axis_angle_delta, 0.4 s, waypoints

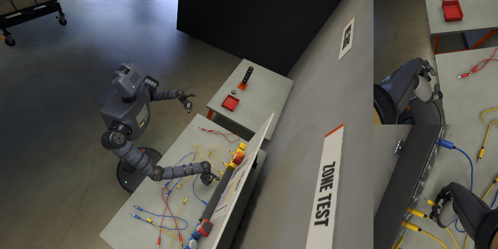R 685 -99 52, 51 49 -71, -19 -74 -65, 2, tips 19 34 107, 18 56 108, 6 45 63, -10 43 56, -22 42 51. L 362 375 139, 45 -43 -78, -9 -89 44, 14, tips 17 -26 106, 17 -67 108, 7 -44 74, -10 -40 66, -21 -39 60. Base. Camera 489 -573 1311, -8 57 -82, 95 30 11

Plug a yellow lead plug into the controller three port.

right position: 1.3 -0.6 0.2; rotation: 0.04 0.10 0.99 7.7; gripper: 0.0; thumb: 0.1 0.7 -0.3; index: 0.1 -0.5 -0.3; middle: 0.0 0.0 0.1; ring: 0.0 0.0 0.0; little: 0.0 0.0 0.0
left position: 0.0 0.0 0.0; gripper: 1.4; thumb: 0.0 0.0 0.0; index: 0.0 0.0 0.0; middle: 0.0 0.0 0.0; ring: 0.0 0.0 -0.1; little: 0.0 0.0 0.0
base: 0.0 0.0 0.0
